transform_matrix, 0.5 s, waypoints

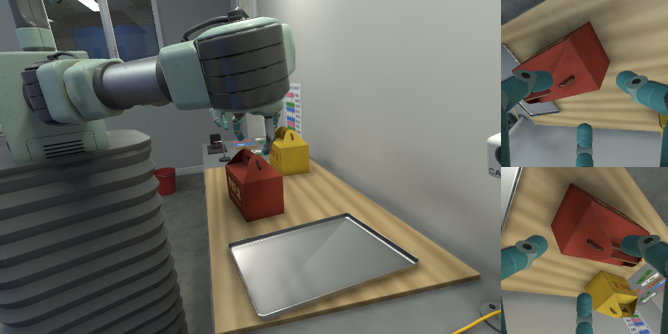R 441 -247 278, 12 41 -91, 24 87 42, 80, tips 0 -48 146, 41 24 147, -41 24 147. L 533 75 278, -11 -36 -93, 25 89 -38, 70, tips 0 43 147, 37 -21 146, -37 -21 147. Base. Camera 38 -814 426, 52 80 -31, 82 -56 -9
right matrix: -0.963 0.242 0.117 0.441 0.269 0.872 0.408 -0.247 -0.003 0.424 -0.905 0.278; gripper: 0.080; thumb: 0.000 -0.048 0.146; index: 0.041 0.024 0.147; middle: -0.041 0.024 0.147
left matrix: -0.962 0.251 -0.107 0.533 0.273 0.891 -0.363 0.075 0.004 -0.379 -0.926 0.278; gripper: 0.070; thumb: 0.000 0.043 0.147; index: 0.037 -0.021 0.146; middle: -0.037 -0.021 0.147
base: 0.000 0.000 0.000

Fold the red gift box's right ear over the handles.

done
